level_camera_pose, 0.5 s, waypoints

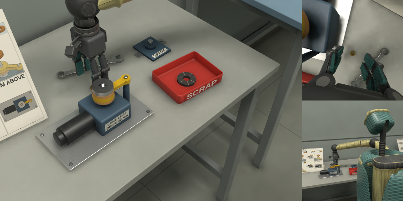R -146 759 846, 1 100 0, -69 0 72, 60. Camera 818, 2 71 70, 100 -2 0
R463690461501600500431500572060

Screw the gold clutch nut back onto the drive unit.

R464692461500600500431500572060
